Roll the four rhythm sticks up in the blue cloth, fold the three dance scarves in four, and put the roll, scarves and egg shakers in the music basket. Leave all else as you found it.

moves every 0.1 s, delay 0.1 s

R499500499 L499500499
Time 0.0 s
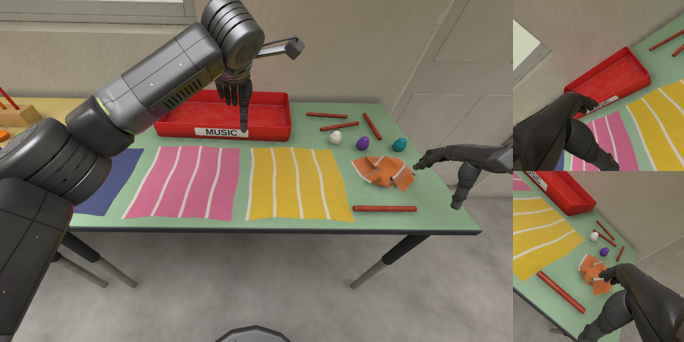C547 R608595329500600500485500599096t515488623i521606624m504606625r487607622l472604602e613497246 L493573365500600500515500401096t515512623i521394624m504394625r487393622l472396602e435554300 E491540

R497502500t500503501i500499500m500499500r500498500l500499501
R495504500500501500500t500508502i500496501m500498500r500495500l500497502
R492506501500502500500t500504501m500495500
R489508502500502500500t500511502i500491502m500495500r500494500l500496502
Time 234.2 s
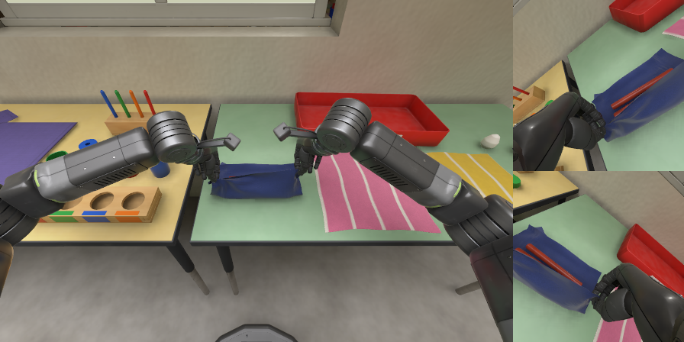C547 R531607346494599489496511599000t515545622i521556625m504555624r487552622l473554609e600584292 L472611345507599489497489401000t515456623i521443625m504445625r487449622l473446609e397574291 E500540

hold
hold
R500499500 L500500501
R500498501 L500499502
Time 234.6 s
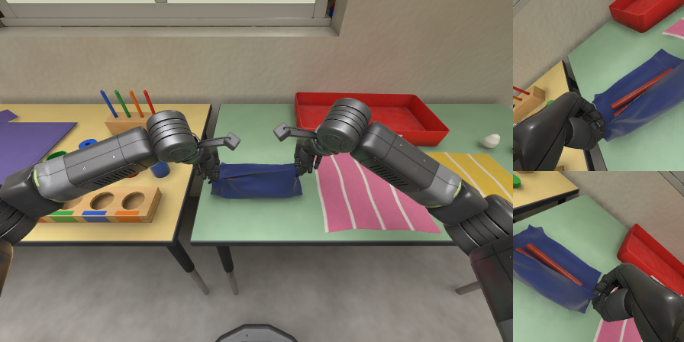C547 R531607346494599489496511599000t515545622i521556625m504555624r487552622l473554609e600584292 L472611345507599489497489401000t515456623i521443625m504445625r487449622l473446609e397574291 E500540

R500497503499500500500 L500497503499500500500
R500496504 L500497504e502494503
R500496505498500500500 L500497504498500500500
R501496505 L500497504
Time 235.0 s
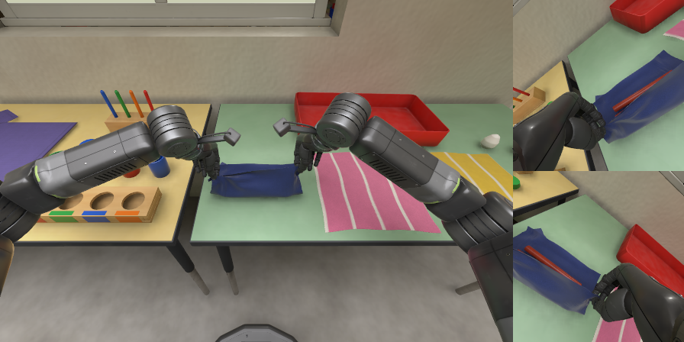C547 R531605348494599488496512599000t515545622i521556625m504555624r487552622l473554609e599583292 L472610346507599488497488401000t515456623i521443625m504445625r487449622l473446609e398572292 E500540

R501496505499500500500 L499496504498500500500
R501495505499500500500 L499496504
R500495505 L500496504499500500500
R500495505499500500500 L500497505499500500500
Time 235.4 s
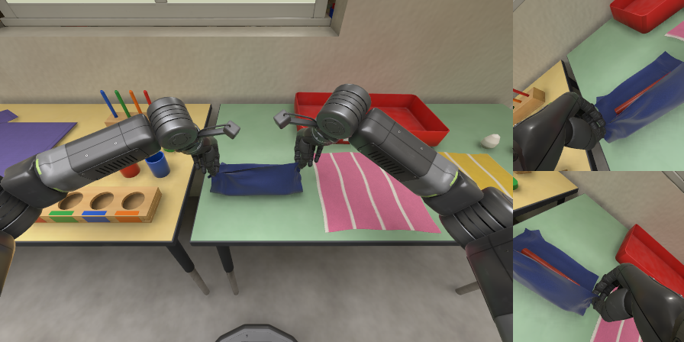C547 R531603350494599485496515599000t515545622i521556625m504555624r487552622l473554609e597582294 L472608348507599485497485401000t515456623i521443625m504445625r487449622l473446609e399571293 E500540

R500496505498500500500 L500497505498500500500
R500496505 L500497504
R501497504 L500497503499500500500
R501497502499500500500 L500498502
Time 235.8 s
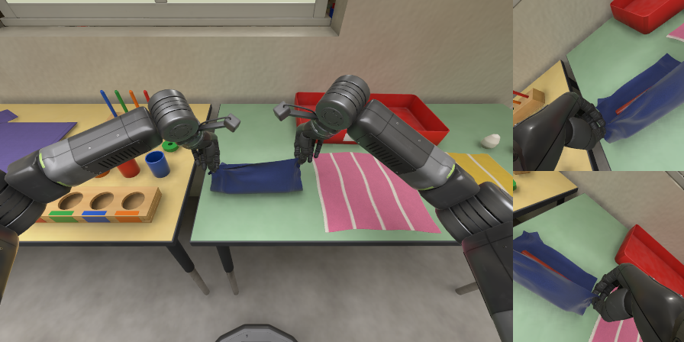C547 R531602352494598483496517599000t515545622i521556625m504555624r487552622l473554609e596581295 L472607350507598483497483401000t515456623i521443625m504445625r487449622l473446609e400570294 E500540

hold
hold
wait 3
R500500501 L500500500
R500500503 L500500501499500500500
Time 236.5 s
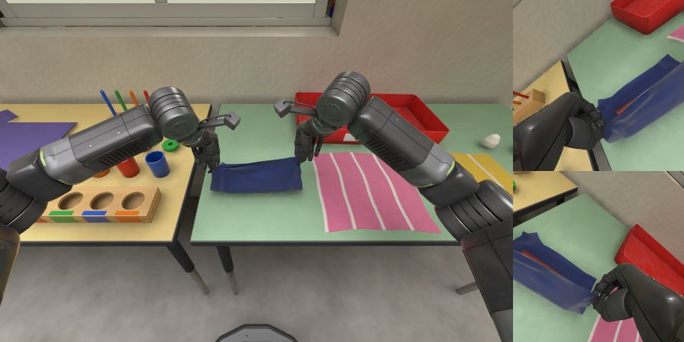C547 R531601353494598482496517598000t515545622i521556625m504555624r487552622l473554609e596580296 L472607351507598483497483401000t515456623i521443625m504445625r487449622l473446609e401570294 E500540

R500500504 L500500503
R500501505499501501500 L500500504
R500501506 L500500504499499500500
R500500506499500500500 L500500504
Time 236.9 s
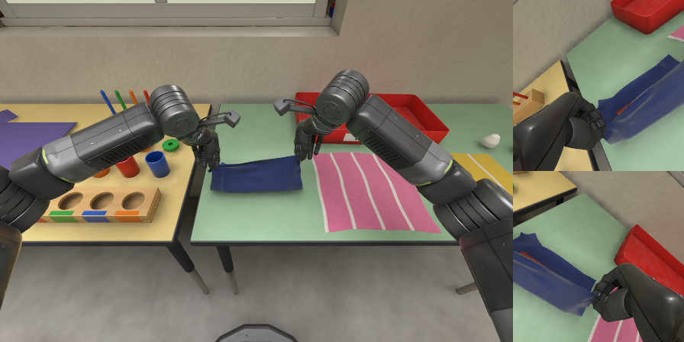C547 R531601355494598482496518598000t515545622i521556625m504555624r487552622l473554609e595580297 L472607352507598482497482402000t515456623i521443625m504445625r487449622l473446609e401570295 E500540

R500500506 L500500505499500501500
R500501506499500500500 L500500505
R500501506 L500501504499500500500
R500501506 L500501504499500500500
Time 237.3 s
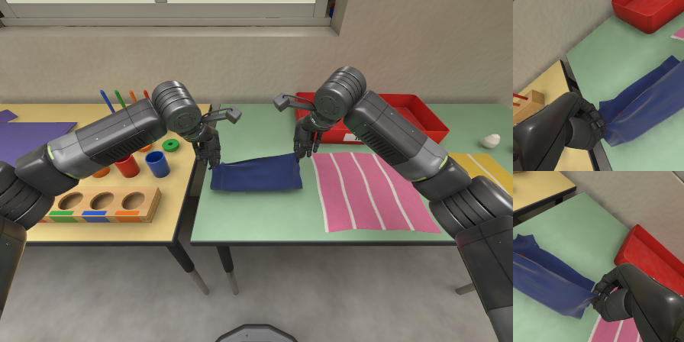C547 R531602358494598480496520598000t515545622i521556625m504555624r487552622l473554609e593579298 L472607355506598480498480402000t515456623i521443625m504445625r487449622l473446609e403569296 E500540

R500501505499500500500 L500501504499500500500
R500502505 L500500504499500500500
R501503505 L500501504
R500503505 L500502504499500500500
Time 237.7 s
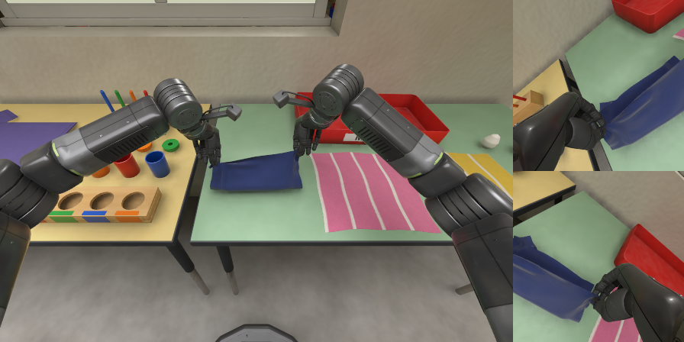C547 R531602360494597479496521598000t515545622i521556625m504555624r487552622l473554609e591579299 L472607356506597479498479402000t515456623i521443625m504445625r487449622l473446609e404569297 E500540

R500503505499500500500 L500503504
R500504505 L500503504
R500505505499500500500 L500503504499500500500
R500505505 L500503504
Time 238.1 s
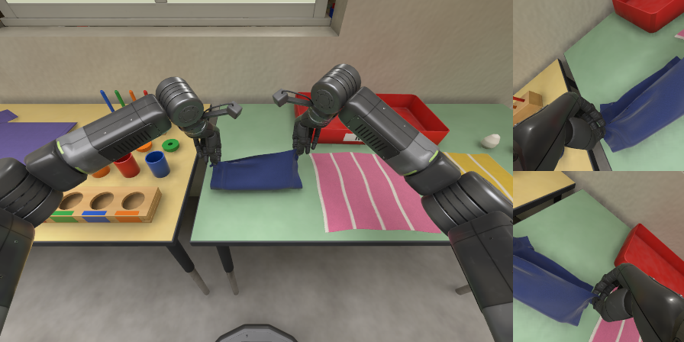C547 R531603362494597478496522597000t515545622i521556625m504555624r487552622l473554609e590578299 L472608358506597477498478403000t515456623i521443625m504445625r487449622l473446609e406569298 E500540

R500505505499500500500 L500503504
R500504504 L500503503
R500503503 L500502502
R500503502 L500502501499500500500
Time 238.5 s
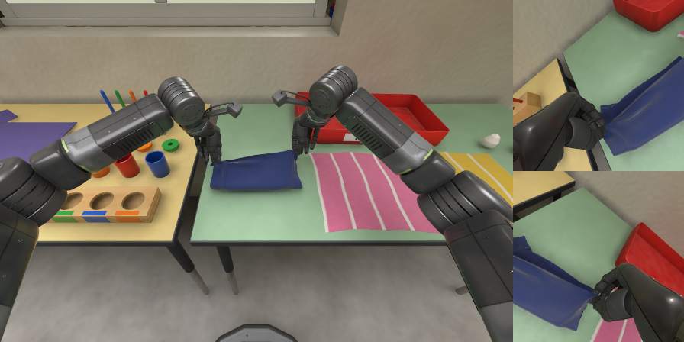C547 R531605365494597476496524597000t515545622i521556625m504555624r487552622l473554609e589579300 L472609360506597476498476403000t515456623i521443625m504445625r487449622l473446609e407570298 E500540

R500502500500500500500
hold
R500500499
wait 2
R500502501 L500502501
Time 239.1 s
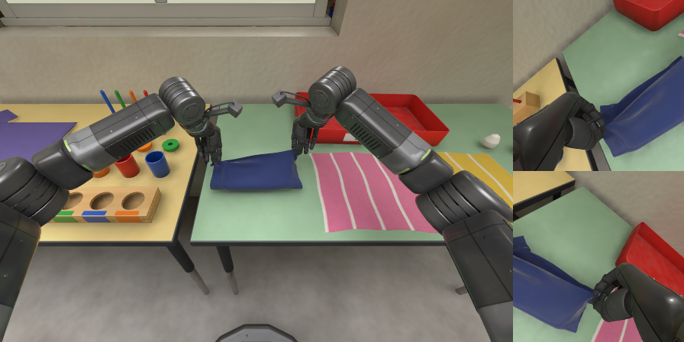C547 R531606365494597476496524597000t515545622i521556625m504555624r487552622l473554609e588579300 L472609360506597475498476403000t515456623i521443625m504445625r487449622l473446609e407570298 E500540

R500505503 L500504502501500500500
R500508505 L500506503
R500509505 L500507503
R501509505 L500508503501500500500
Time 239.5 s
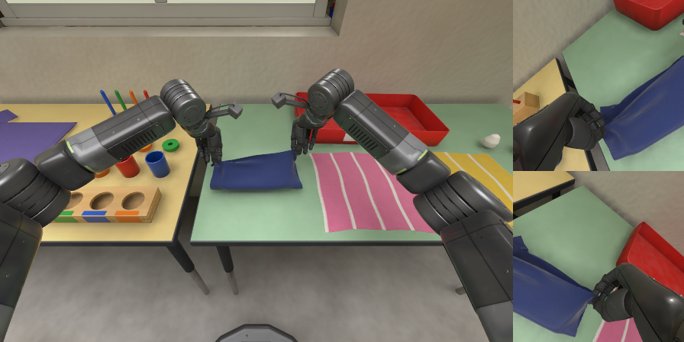C547 R531608367494597476496524597000t515545622i521556625m504555624r487552622l473554609e587579300 L472611362506597476498476403000t515456623i521443625m504445625r487449622l473446609e408570298 E500540

R501510505501500500500 L500508503
R500511504 L500508503501500500500
R500511502501500500500 L500509502501500500500
R500511501502500500500 L500509501502500500500
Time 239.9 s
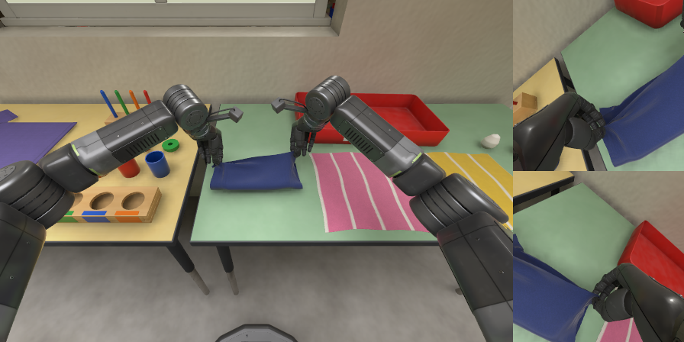C547 R531612369494597477496523597000t515545622i521556625m504555624r487552622l473554609e586581300 L472614363506597477497477403000t515456623i521443625m504445625r487449622l473446609e408572299 E500540

R500512501e502503498 L500509501
R500513501502500500500 L500509500502500500500
R501512501 L500509500502500500500
R500513499502500500500 L500509500502500500500
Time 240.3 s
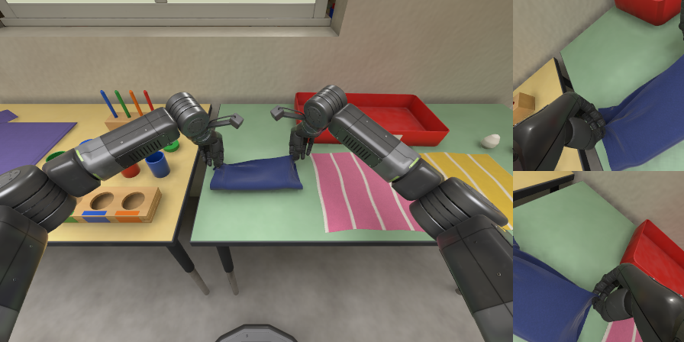C547 R531617370494598479496521598000t515545622i521556625m504555624r487552622l473554609e587582299 L472618364506598479497479402000t515456623i521443625m504445625r487449622l473446609e408574298 E500540

R500512499 L500509499502500500500
R500513497502500500500 L500511498502500500500
R500512496502500500500 L500511498502500500500e497502498
R500511493502500500500 L500511497502500500500
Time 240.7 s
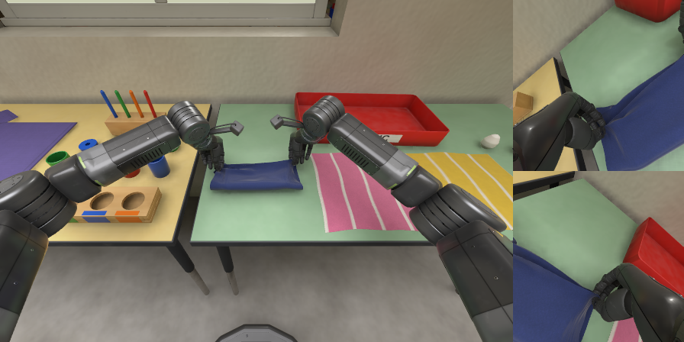C547 R531622370494598481496519598000t515545622i521556625m504555624r487552622l473554609e588585298 L472622364506598482497482402000t515456623i521443625m504445625r487449622l473446609e408576297 E500540

R500509491502500500500 L500509495502500500500
R500507489502500500500 L500507494502500500500
R500504489502500500500 L499504494502500500500
R500502488 L499502494
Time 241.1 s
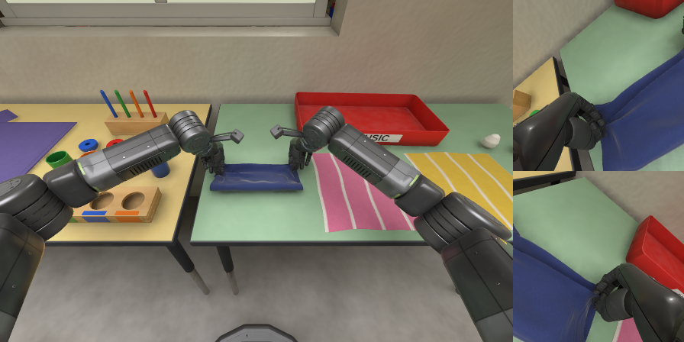C547 R531625366494599484496516599000t515545622i521556625m504555624r487552622l473554609e591589295 L472625362506599485497485401000t515456623i521443625m504445625r487449622l473446609e406577296 E500540

R500501487501500500500 L500502494501500500500
R501501486 L500502493
R501501486 L500501493501500500500
R500501486 L500501493
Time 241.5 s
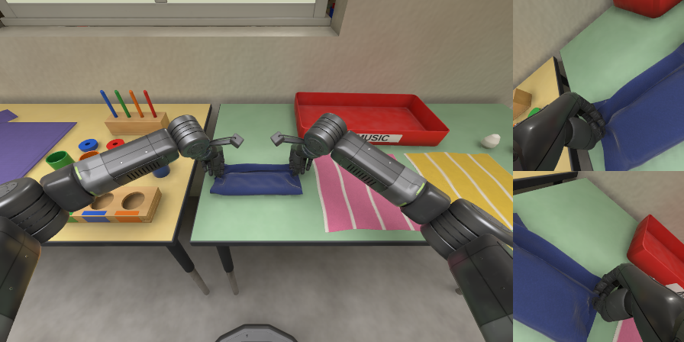C547 R531626361494599485496515599000t515545622i521556625m504555624r487552622l473554609e593590293 L472626360506599486497486401000t515456623i521443625m504445624r487449622l473446609e405578295 E500540

R500500487 L500501493
R500500488 L500501493
R500500489 L500500494
R500501491 L500500495
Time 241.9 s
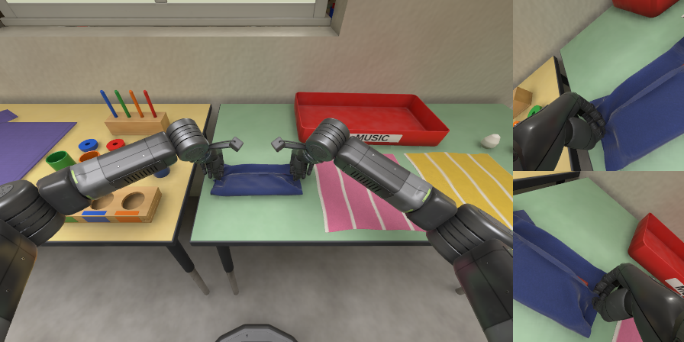C547 R531626356494599485496515599000t515545622i521556625m504555624r487552622l473554609e596591291 L472626358506599486497487401000t515456623i521443625m504446624r487449622l473446609e403578294 E500540

R500500493 L500500496
hold
hold
R500500499501500500500
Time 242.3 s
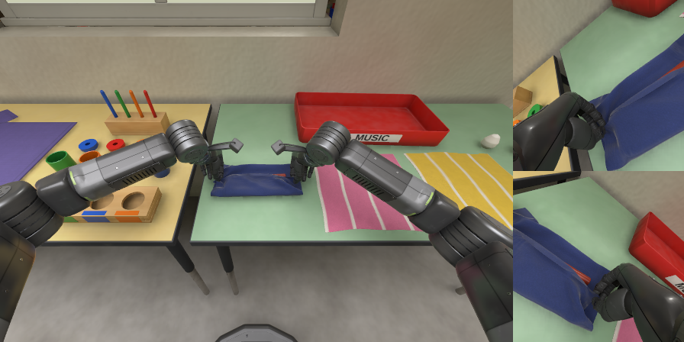C547 R531626355494599485496515599000t515545622i521556625m504555624r487552622l473554609e597591290 L472626357506599486497486401000t515456623i521443625m504446624r487449622l473446609e403578293 E500540

hold
hold
R500496499500500501500 L500497499
R500492500 L500493499
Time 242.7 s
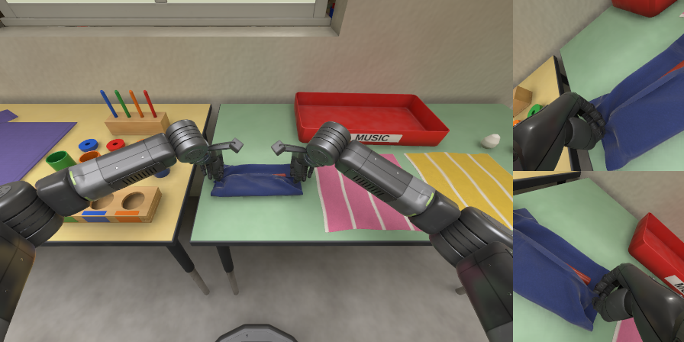C547 R531626355494599486496514599000t515545622i521556625m504555624r487552622l473554609e597591290 L472626357506599486497486401000t515456623i521443625m504446624r487449622l473446609e403578293 E500540

R501486500500500502500e503492503 L500489499
R500484500e503491503 L500487498
R501483500501500502500 L500486498500500499500
R500482499501500502500 L500485498
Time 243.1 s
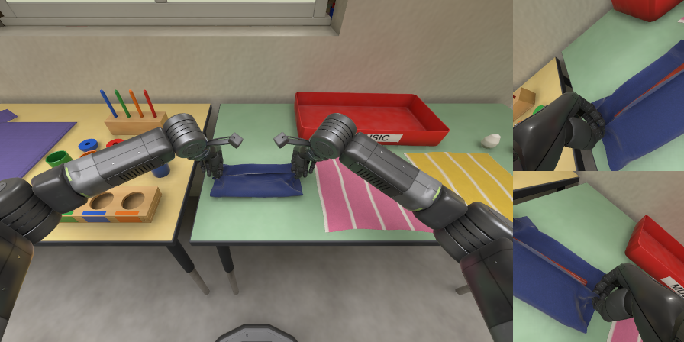C547 R531620355492599486496514599000t515545622i521556625m504555624r487552622l473554609e598589291 L472621357506599486497486401000t515456622i521444625m504446624r487449622l473446609e402577294 E500540

R501481497502500501500 L500485495501500500500
R500480494503499501500 L500484492503501500500
R501481491504498501500 L500485488504501500500
R501482489504498500500 L499487486504501500500
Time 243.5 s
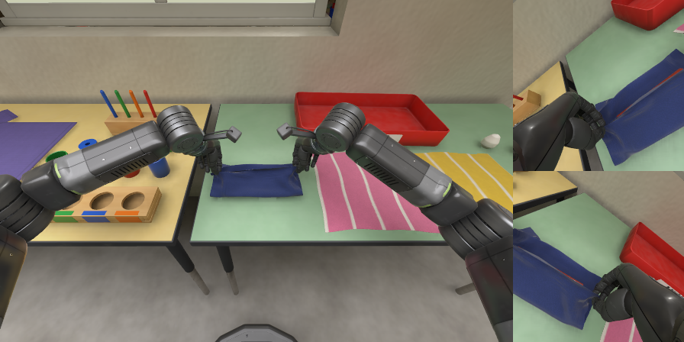C547 R531611353490599490494510599000t515545622i521556625m504555624r487552622l473554609e600586291 L472614354507599490496490401000t515456622i521444625m504446624r487449622l473446609e400574293 E500540

R501486487503498500500 L499489485504501500500
R500488486503497500500 L499492484504501500500
R500491483504497500500 L500494482503501499500
R500493480504496500500 L500495481503501499500e490496493
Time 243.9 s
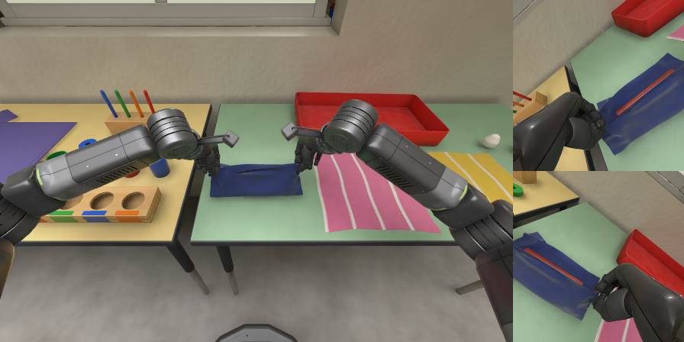C547 R531606349490599494491505599000t515545622i521556625m504555624r487552622l473554609e602585290 L471611349507600494495495400000t515456622i521444625m504446624r487449622l473446609e397574291 E500540

R501495479504496501500 L500496481503501500500
R501496478503496501500 L500497481504501500500
R501500479503496501500 L500500481503501500500
R501502480503496500500 L499502482503501500500
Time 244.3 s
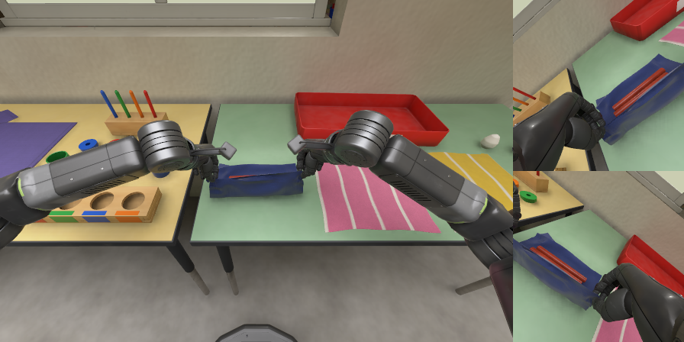C547 R532604340489599499485499599000t515545622i521556625m504555624r487552622l473554609e608586285 L471609341507600500494500400000t515456622i521444625m504446624r487449622l473446609e393573288 E500540

R501505480503496500500 L500504483503501500500
R501507480502496501500 L500506484503502500500
R501509480502496501500e513502486 L500507485
R500510482503496501500 L500508485502501500500
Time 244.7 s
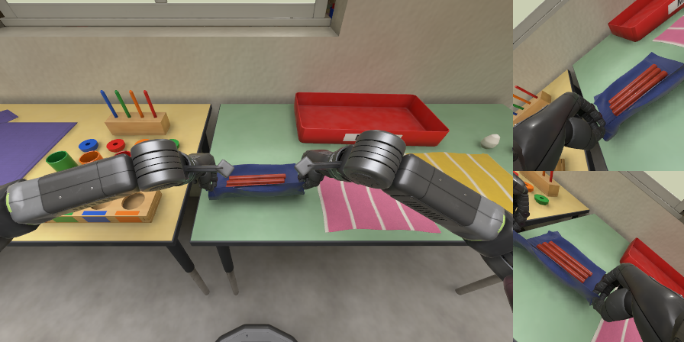C547 R532607332488599502480495598000t515545622i521556625m504555624r487552622l473554609e612587280 L471611335507600504492504400000t515456622i521444625m504446624r487449622l473446609e390575285 E500540

R500511483503495500500 L500509486503501500500
R500512484502495500500 L500510487503502499500
R500513485501495501500 L500510487502502499500
R501515486501495501500 L500512487501502500500
